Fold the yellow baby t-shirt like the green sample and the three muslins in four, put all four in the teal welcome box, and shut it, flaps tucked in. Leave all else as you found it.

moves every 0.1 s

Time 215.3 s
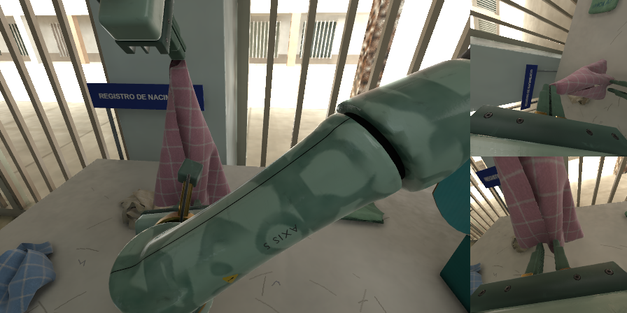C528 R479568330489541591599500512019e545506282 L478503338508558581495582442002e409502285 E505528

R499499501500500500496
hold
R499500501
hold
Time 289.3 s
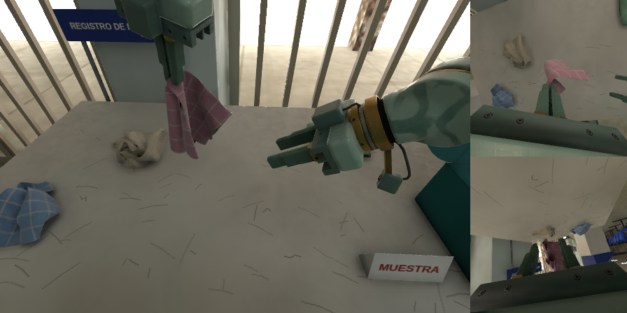C542 R517561320429561534457500410040e619538269 L475534335491596526588520456003e418491285 E503542

R503500494500504498500e494544504 L502497499499488493500
R503499495499505499500e493537503 L501498498499488493500
R502499495499505499500e492528503 L501498498499488493500
R500499495500504499500e491523503 L501497498499488493500
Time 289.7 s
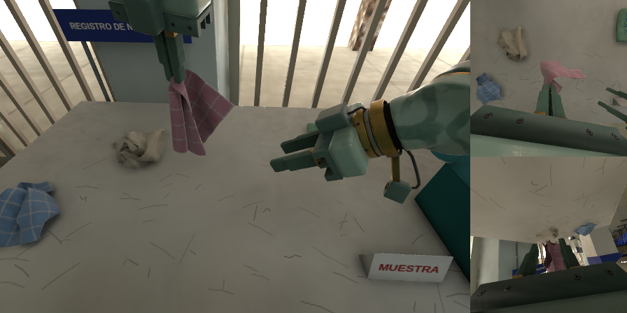C542 R518561318433563538451500413040e616553271 L476534334497597523596509473003e417490284 E503542

R500500495500503499500e491521503 L501497499498488493500
R501500497499503499500e493515503 L501498499499491495500
R500500498e495508503 L501498499500494497500
R500499498500501500500e498504501 L501499499500497498500
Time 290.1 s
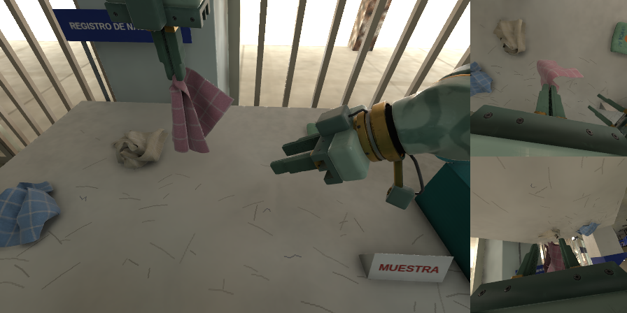C542 R518561316434564540448500414040e613560272 L476533334501598521599502485003e416489283 E503542

L500499499
hold
hold
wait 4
R498499500503498498500
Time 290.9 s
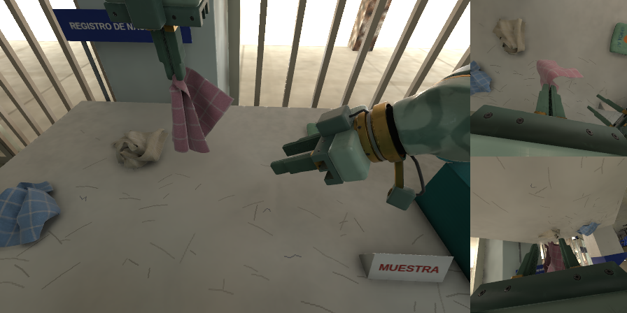C542 R518561316434564540448500415040e613560272 L476533334501598521599502485003e416489283 E503542

R495498499506495496500
R493498498509491495500
R492497498511489494500
R492497499511489493500
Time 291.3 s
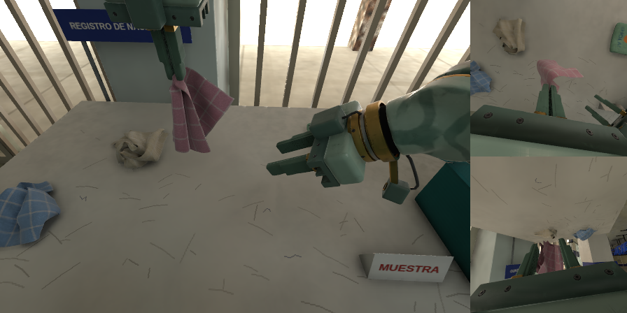C542 R515561316434564540459515410040e612559274 L476533334501598521599502485003e416489283 E503542

R492497499511489493500
R492497499512488493500
R492497499512488493500
R492497499512489493500
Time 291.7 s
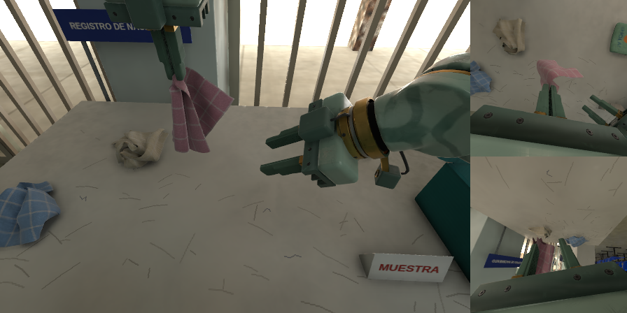C542 R512560316434564540478534409040e610556276 L476533334501598521599502485003e416489283 E503542

R492497499512489493500
R493497499512489493500
R493497499512489493500
R493497499512489493500
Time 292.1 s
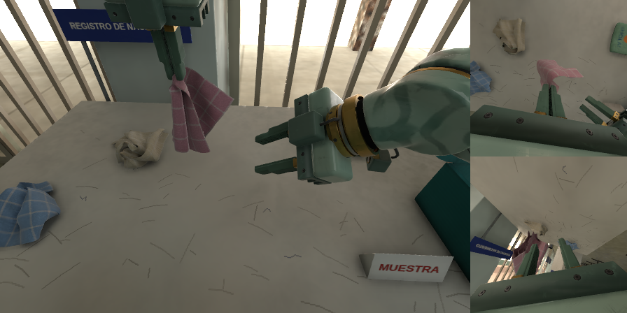C542 R509559316435564540498552414040e608553279 L476533334501598521599502485003e416489283 E503542

R493498499511489493500
R493498499511488493500
R493498499512489493500
R493498500513492492500
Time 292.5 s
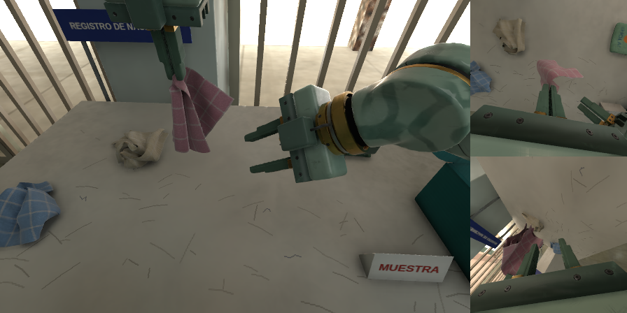C542 R505558316435564540518565426040e607550281 L476533334501598521599502485003e416489283 E503542

R493498500514494491500
R493498499515495491500
R494498499515496492500
R494498500515497492500e495485505
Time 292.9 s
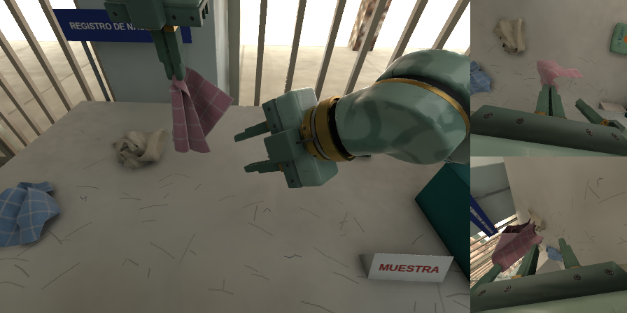C542 R503557316440563549533576444040e604546284 L476533334501598521599502485003e416489283 E503542

R494498500515497491500e493484506
R494498499515497491500
R494498499514496491500
R494498500514496491500
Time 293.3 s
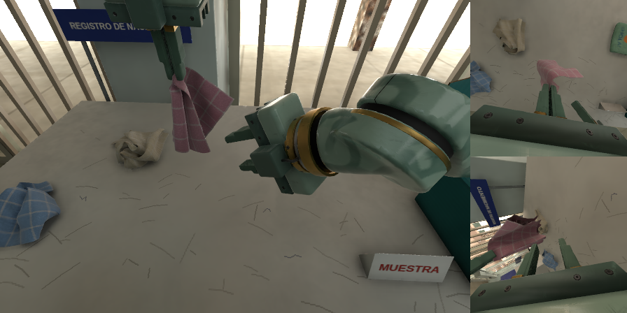C542 R500557316445558560546581464040e600540286 L476533334501598521599502485003e416489283 E503542

R494499499515496491500
R494499499515496491500
R494499499515497491500e491485505
R494499499512497493500e492468501
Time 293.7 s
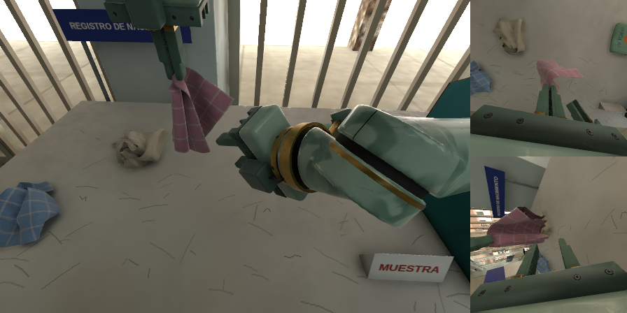C542 R497557316449551569559579485040e596534288 L476533334501598521599502485003e416489283 E503542

R493499498510496494500e491441494
R495499498509496494500e482417484
R499500500508496491500e481429482
R500501501507494488500e485460487
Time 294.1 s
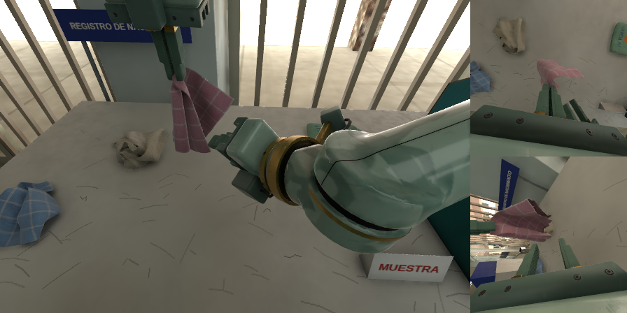C542 R495557317450546573568574500040e590506284 L476533334501598521599502485003e416489283 E503542

R498500501508493487500
R496500501509492487500
R495500501509492487500
R495501502509492487500e488486496
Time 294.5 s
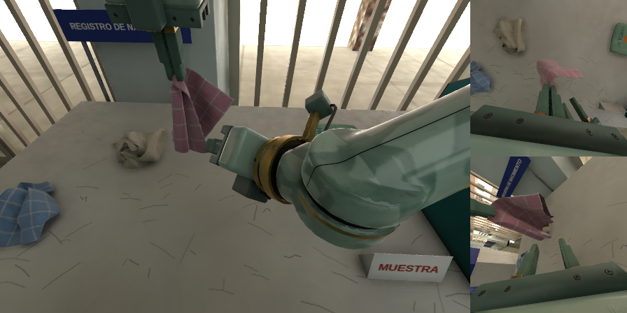C542 R494557317450547573580558517040e585500282 L476533334501598521599502485003e416489283 E503542

R496500502509491487500e489488495
R496500502508491487497e492493497
R496501502508492487500e495498501
R496501503509492487500e496502503
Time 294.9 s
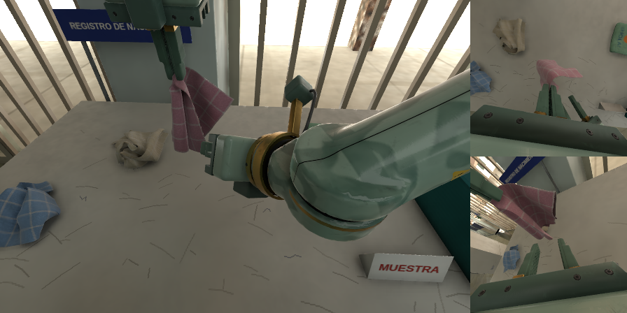C542 R492557319450547573586538534037e582496281 L476533334501598521599502485003e416489283 E503542

R496501503509492487500e497504504
R496501503509492487500e497504504
R497501503509492488500e499505504
R498501504509492488500e505515508
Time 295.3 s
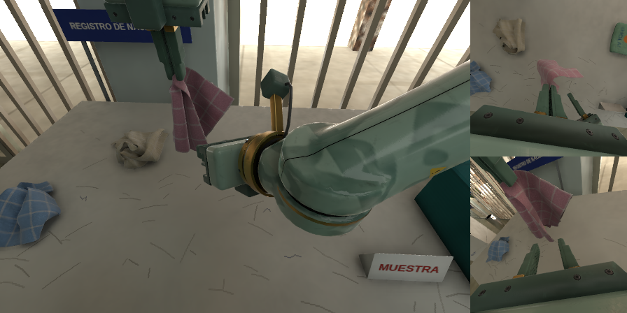C542 R490558320450547573586515549037e580498283 L476533334501598521599502485003e416489283 E503542

R499501504507493489500e506517508
R499501503505495492500e504510505
R499500501503497496500
hold
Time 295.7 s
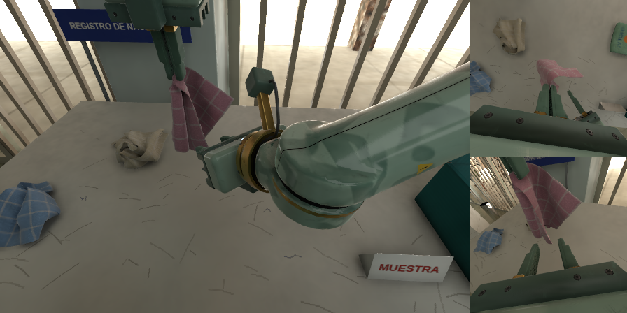C542 R490559322450548573583500556037e582502285 L476533334501598521599502485003e416489283 E503542

hold
hold
hold
hold
